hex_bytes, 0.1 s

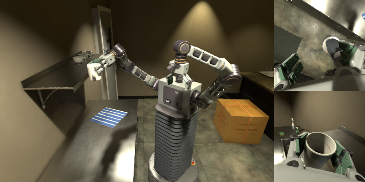R -280 272 969, -66 34 -67, -71 2 70, 78. L 236 371 866, 0 100 0, -69 0 73, 112. Camera 944, -1 41 91, 100 3 0

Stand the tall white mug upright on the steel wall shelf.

8B38D68067CC80780A8B6800800800800800800000
